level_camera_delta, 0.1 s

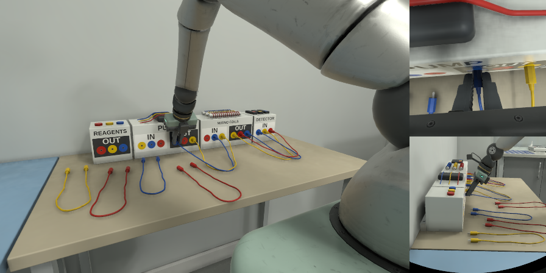R -107 231 821, -21 87 45, 91 0 42, 12. Camera 1072, 0 25 97, 100 -1 0

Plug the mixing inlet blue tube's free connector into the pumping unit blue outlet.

R500500498500500499515
